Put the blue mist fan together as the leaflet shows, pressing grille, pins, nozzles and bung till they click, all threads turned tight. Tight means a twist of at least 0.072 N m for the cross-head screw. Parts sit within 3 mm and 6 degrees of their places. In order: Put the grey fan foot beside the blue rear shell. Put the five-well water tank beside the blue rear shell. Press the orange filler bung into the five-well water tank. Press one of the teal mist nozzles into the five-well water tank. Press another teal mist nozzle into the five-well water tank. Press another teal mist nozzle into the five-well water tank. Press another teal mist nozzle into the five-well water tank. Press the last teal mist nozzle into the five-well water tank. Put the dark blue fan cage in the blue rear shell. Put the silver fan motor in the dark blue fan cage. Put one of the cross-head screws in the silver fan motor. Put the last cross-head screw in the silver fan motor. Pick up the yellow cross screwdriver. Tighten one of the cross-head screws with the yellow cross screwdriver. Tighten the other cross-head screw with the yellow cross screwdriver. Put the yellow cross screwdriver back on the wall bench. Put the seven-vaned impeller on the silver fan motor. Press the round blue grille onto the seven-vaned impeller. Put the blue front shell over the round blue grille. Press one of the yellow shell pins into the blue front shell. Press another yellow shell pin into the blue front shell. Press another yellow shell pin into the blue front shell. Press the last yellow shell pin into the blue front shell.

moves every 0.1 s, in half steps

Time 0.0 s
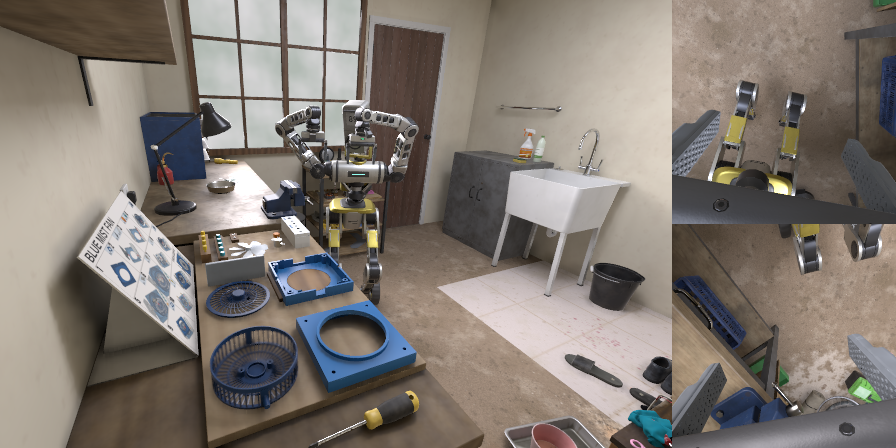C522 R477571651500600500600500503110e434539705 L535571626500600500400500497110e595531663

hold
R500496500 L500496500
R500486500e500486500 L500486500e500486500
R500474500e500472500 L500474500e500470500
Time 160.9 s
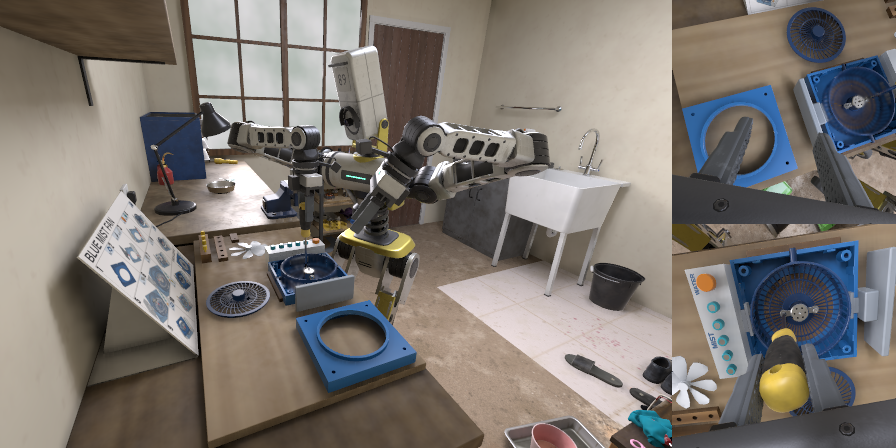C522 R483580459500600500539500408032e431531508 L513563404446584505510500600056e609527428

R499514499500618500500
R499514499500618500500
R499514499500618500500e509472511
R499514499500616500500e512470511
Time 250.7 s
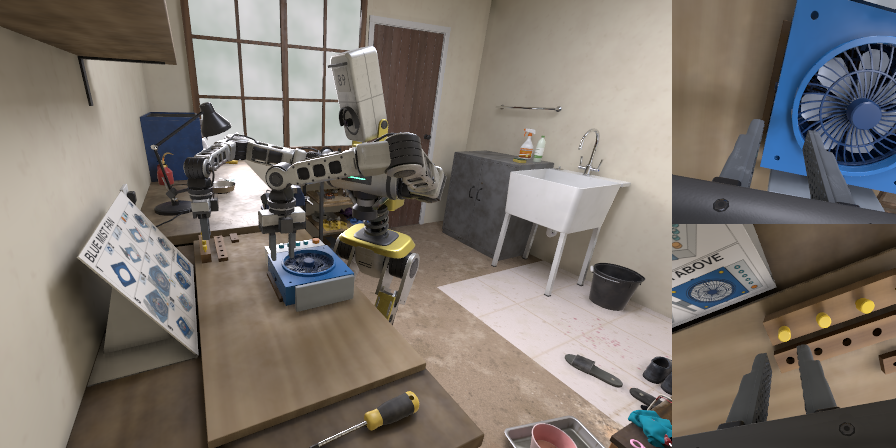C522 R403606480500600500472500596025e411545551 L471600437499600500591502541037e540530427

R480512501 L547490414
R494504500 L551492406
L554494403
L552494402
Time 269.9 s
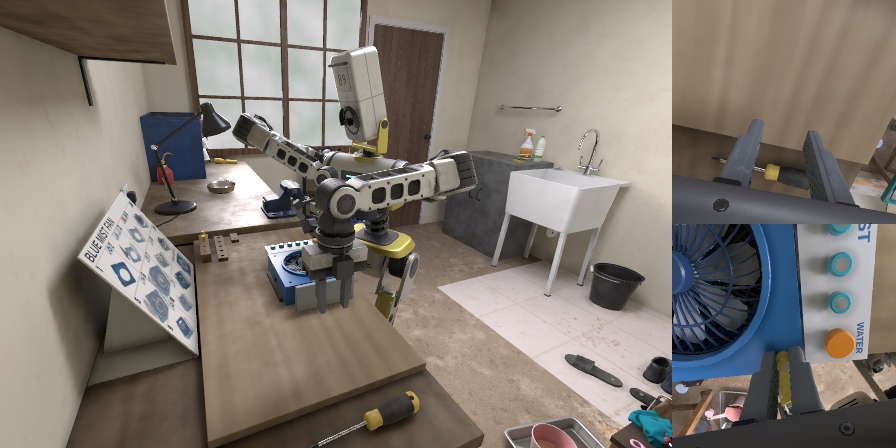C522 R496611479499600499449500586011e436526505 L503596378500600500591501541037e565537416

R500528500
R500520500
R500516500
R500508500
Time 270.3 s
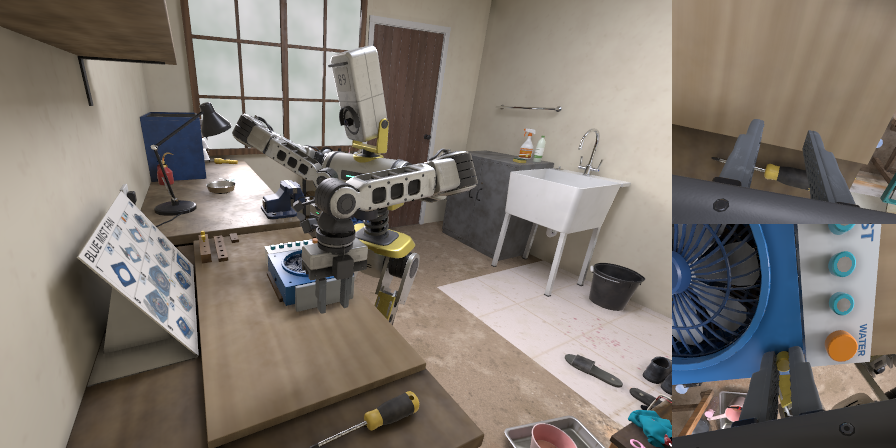C522 R496611479499600499449500586011e436526505 L503596378499600500591501541037e565537416

R500500500
hold
R500498500
hold
hold
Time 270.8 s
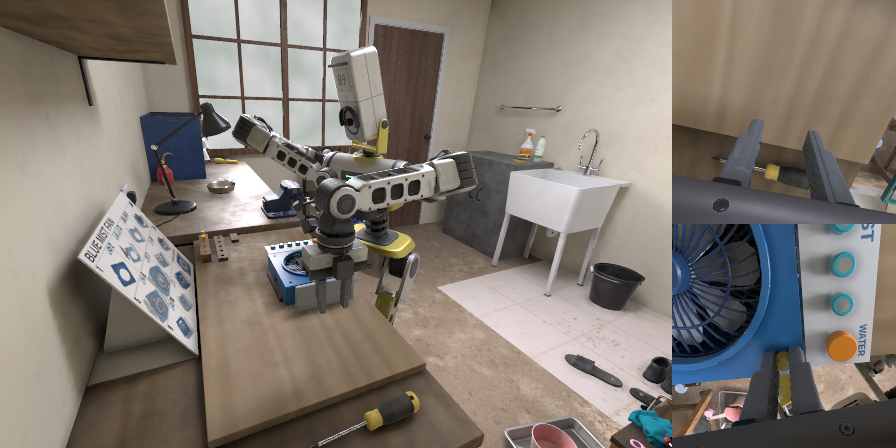C522 R496611479499600500448500586011e436526505 L503596378500600500591501541037e565537416

R500500500500500500514
hold
hold
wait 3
R500480500
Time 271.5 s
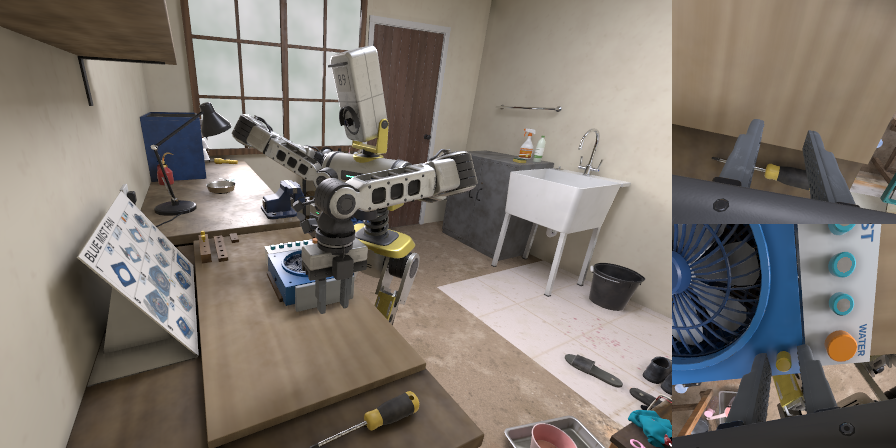C522 R496611479499600500448500586025e436526505 L503596378500600500591501541037e565537416

R500460500
R492452501
R478456504
R450472512
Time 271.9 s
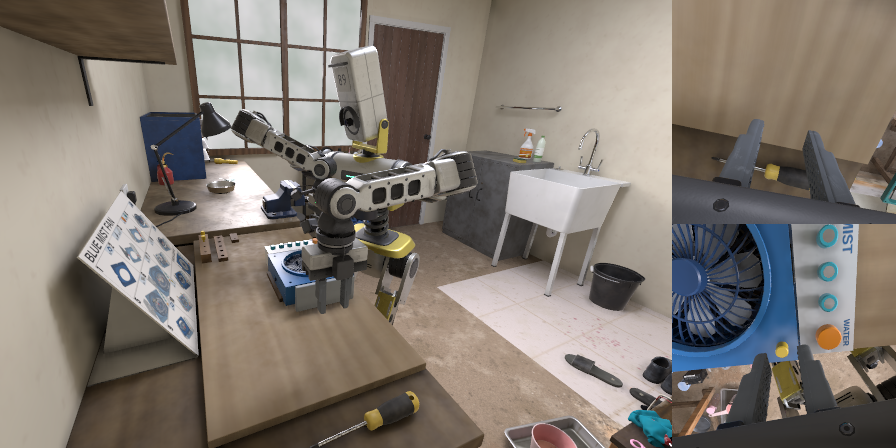C522 R494602479499600499449500586025e434523511 L503596378500600500591501541037e565537416

R422490516
R402500520e443518586
R394504523e446524594
R391504524e452530599
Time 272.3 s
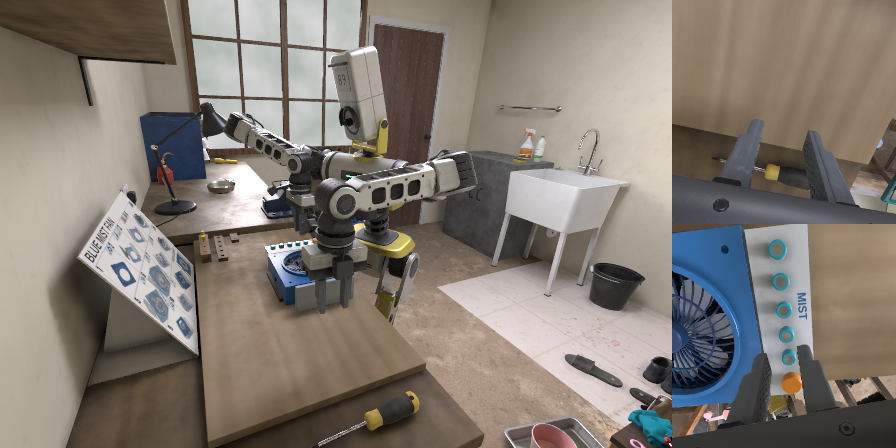C522 R474601483500600499449500586025e421527529 L503596378499600500591501541037e565536416

R392506522
R391506521
R389506522501500501500
R389506522
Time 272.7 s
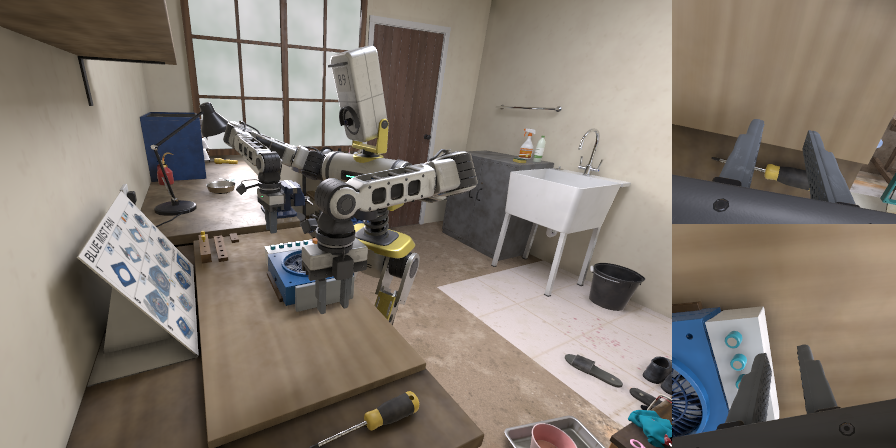C522 R450602488500600500448500586025e414535549 L503596378500600500591501541037e565537416

R391504521
R391504521
R389506522e502524552
R389506522e504516541
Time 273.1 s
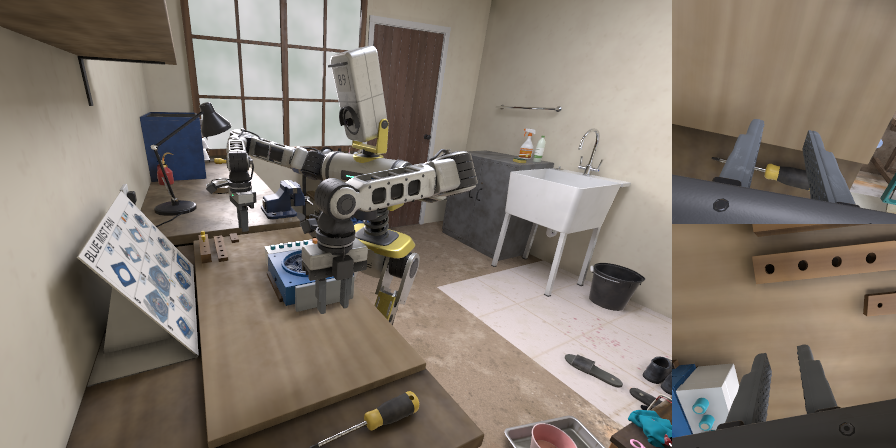C522 R426603493500600500448500586025e413543563 L503596378500600500591501541037e565537416

R391504521
R391504521
R395504522
R409504518500498500500
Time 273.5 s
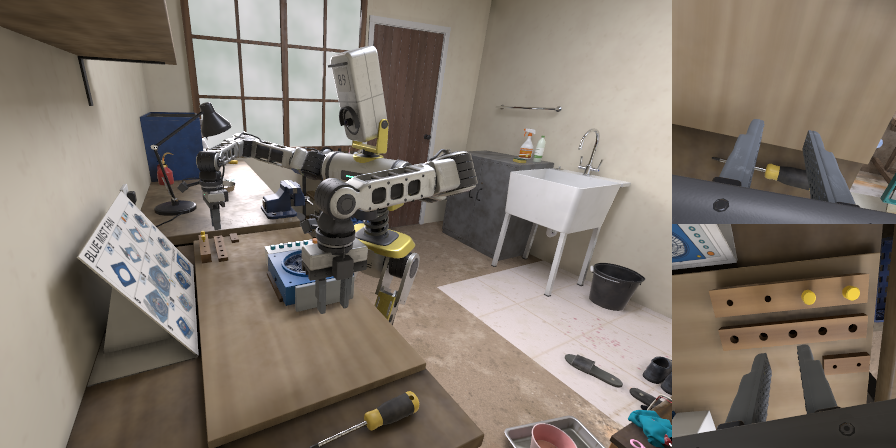C522 R403604497500600500448500586025e413546569 L503596378499600500591501541037e565537416

R430506513
R459512507
R483518501
R494514500
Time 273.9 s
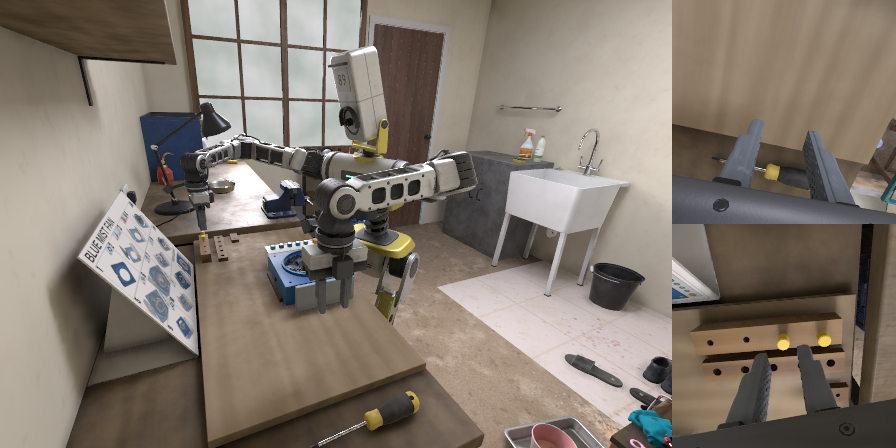C522 R393607499500600500448500585025e413548568 L503596378500600500591501541037e565537416

hold
hold
R501500499
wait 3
R501500499
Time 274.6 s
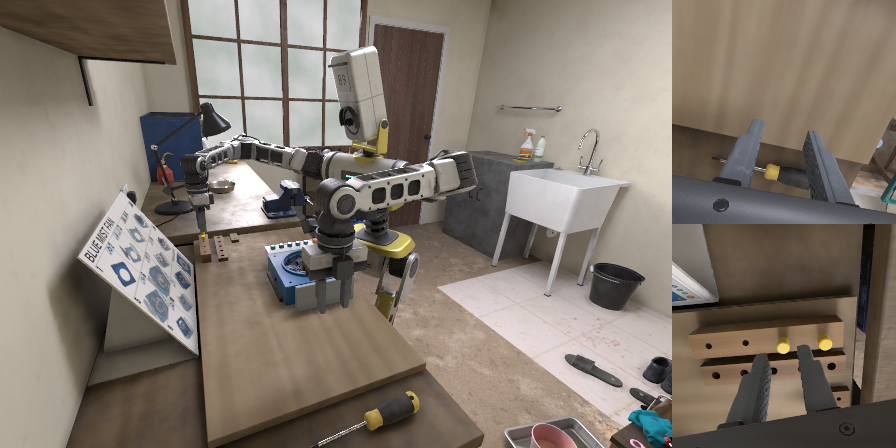C522 R393607499500600500448500585025e413548568 L503596378500600500591501541037e565537416

hold
hold
hold
R500512500
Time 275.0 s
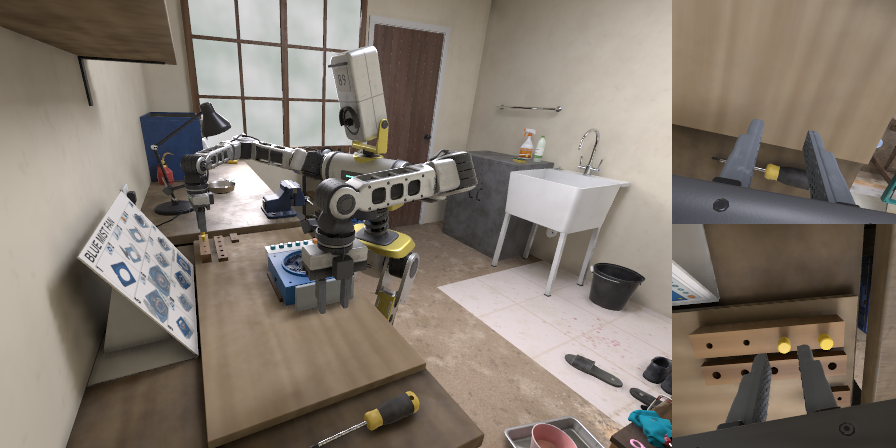C522 R393608499500600500448500585025e413548568 L503596378500600500591501541037e565537416

R500524500
R500530500
R500528500
R500524500
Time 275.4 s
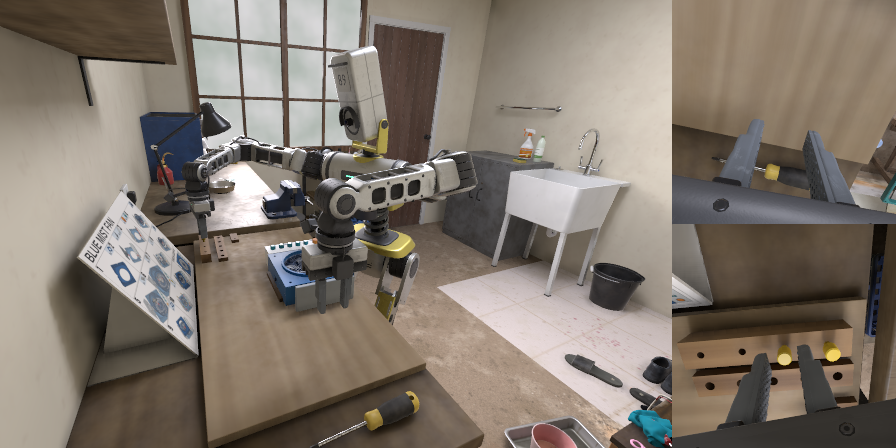C522 R393614499500600500448500585025e413549568 L503596378500600500591501541037e565537416

R500520500
R500512500
hold
hold
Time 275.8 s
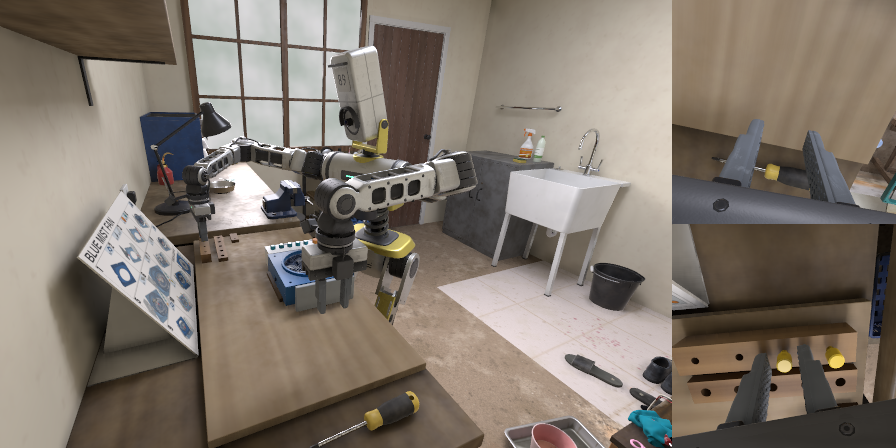C522 R393616499500600500448500585025e413550568 L503596378500600500591501541037e565537416

R500500500500500500475
hold
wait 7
R499500501
hold
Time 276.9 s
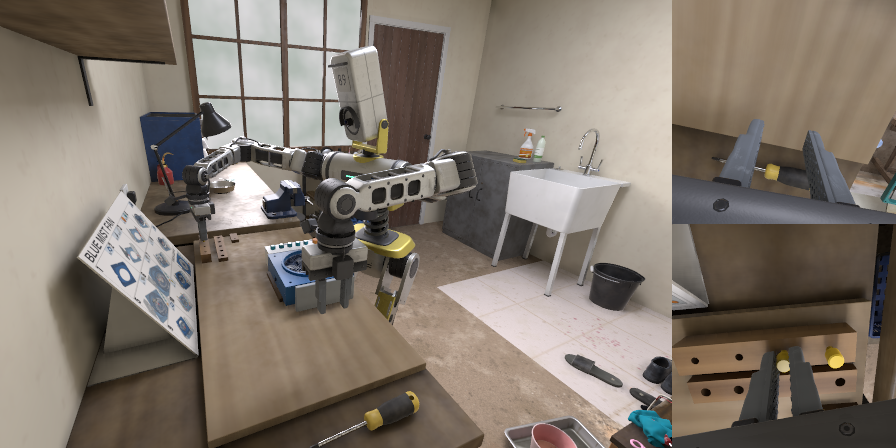C522 R393616499500600500448500585011e413550568 L503596378500600500591501541037e565537416

hold
R500482500
R500462500e503484503
R501438499
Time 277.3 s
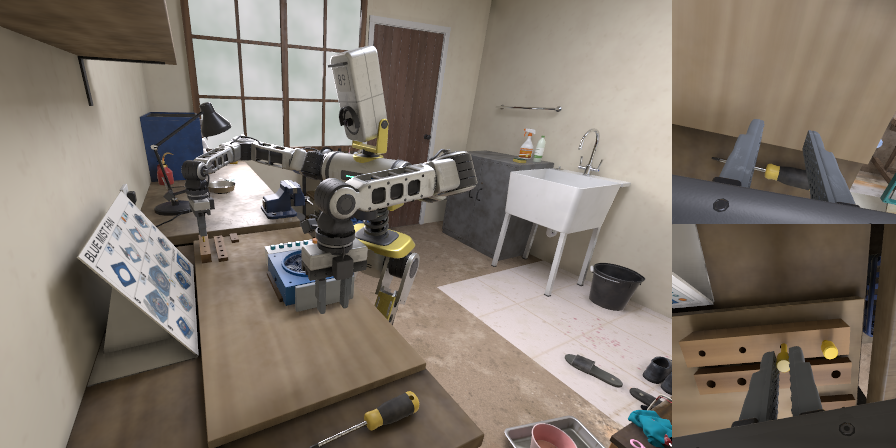C522 R393610499500600500448500585011e413549568 L503596378500600500591501541037e565537416

R505424497
R516428491
R532444483
R555466471
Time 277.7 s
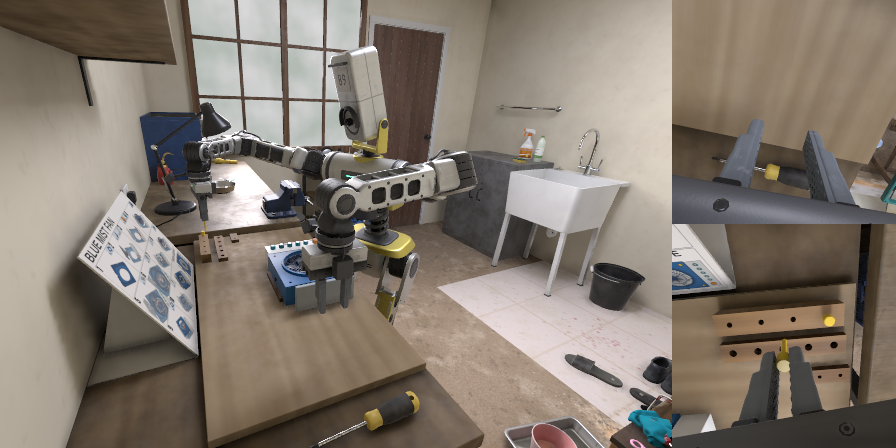C522 R398596496500600500448500585011e413545567 L503596378500600500591501541037e565537416

R574482459
R585492452e499474462
R589496451e502470456
R592498451
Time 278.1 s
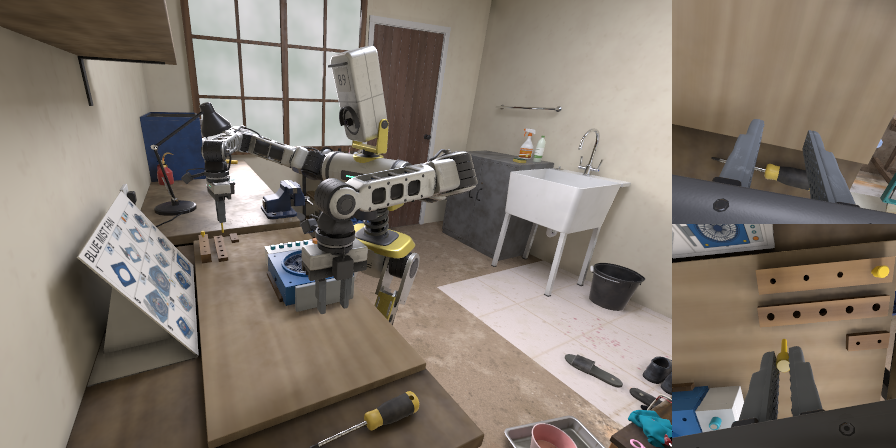C522 R416595486499600500448499585011e413539560 L503596378500600500591500541037e565537416

R593498449
R592498448
R590498449
R590498449e515470428
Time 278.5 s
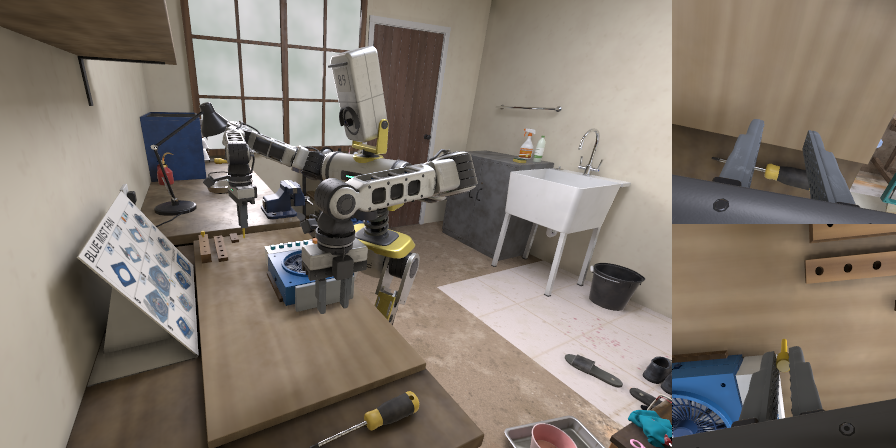C522 R437594475500600500448500585011e415534546 L503596378500600500591500541037e565537416

R590498449e521468428
R589496451
R584498454
R567502463
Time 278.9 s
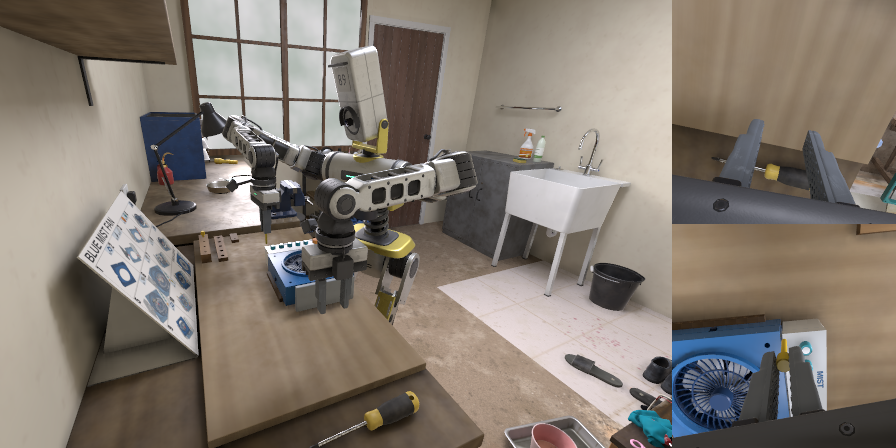C522 R455594465500600500448499585011e420528529 L503596378500600500591500541037e565537416

R547506475
R523516486
R507524495
R500518500
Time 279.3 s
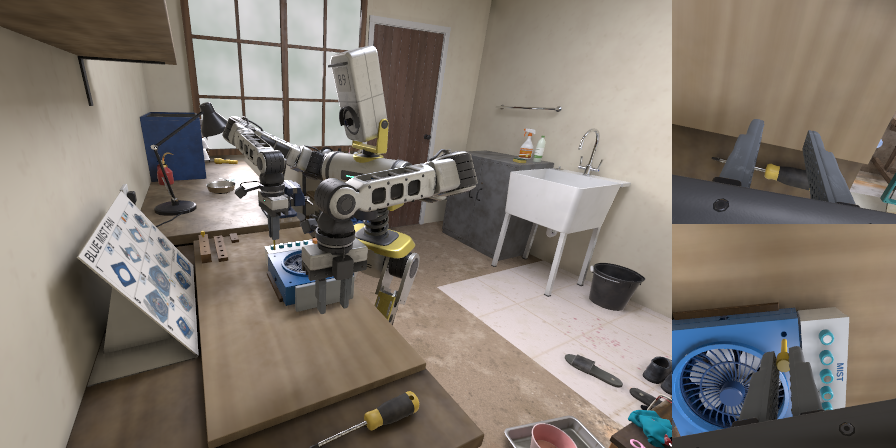C522 R460597463500600500448500585011e423529523 L503596378500600500591500541037e565537416

R500506500
hold
hold
R500510500
R500520500499500501500
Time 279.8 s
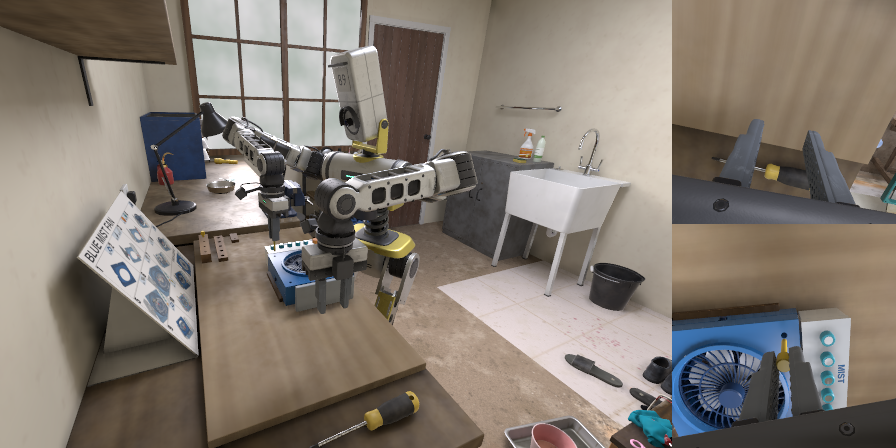C522 R460598463500600500448500585011e423529523 L503596378500600500591501541037e565537416

R499522501
R497518500
R499516499
R500514500
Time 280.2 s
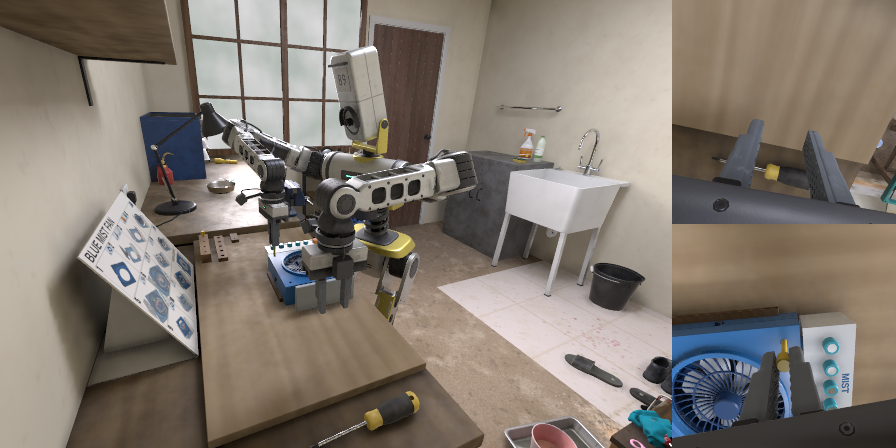C522 R460602463499600500448500585011e422531522 L503596378500600500591501541037e565537416

R500512500
hold
hold
hold
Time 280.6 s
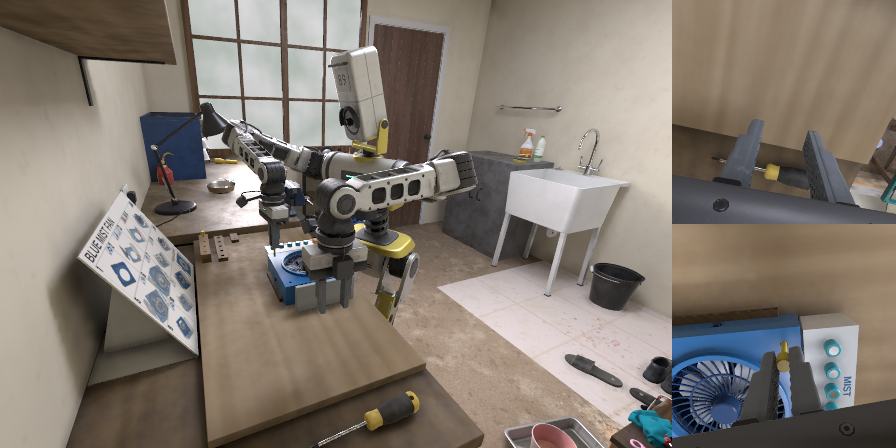C522 R460604463499600500448500585011e422532522 L503596378500600500591501541037e565537416

R500510500
R500520500
R500524500
R500522500
